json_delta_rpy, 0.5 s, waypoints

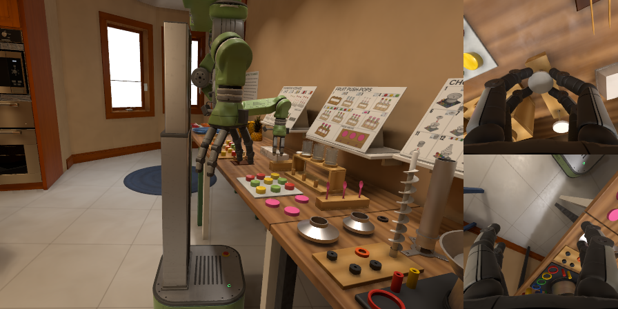R 67 -603 237, 0 0 -100, 71 70 0, 126, tips 18 -74 147, 18 74 147, -18 74 147, -18 -74 147. L 393 113 99, 0 0 -100, 20 98 0, 25, tips 19 20 146, 18 -20 146, -18 -21 146, -18 21 146. Base. Camera 18 -1222 415, 9 97 -24, 100 -8 5

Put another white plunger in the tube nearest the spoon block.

{"right": {"position": {"x": -0.1, "y": 0.0, "z": 0.0}, "index": {"index_x": 0.0, "index_y": -0.1, "index_z": 0.0}, "middle": {"middle_x": 0.0, "middle_y": -0.1, "middle_z": 0.0}}, "left": {"position": {"x": 4.5, "y": -8.7, "z": 70.5}, "grip": 0.08, "thumb": {"thumb_x": 0.0, "thumb_y": -6.0, "thumb_z": -2.0}, "index": {"index_x": 0.0, "index_y": 6.6, "index_z": -1.9}, "middle": {"middle_x": 0.0, "middle_y": 8.0, "middle_z": -2.0}, "ring": {"ring_x": 0.0, "ring_y": -8.0, "ring_z": -2.9}}, "base": {"forward": -0.1, "left": -0.1, "turn_left": 0.0}}
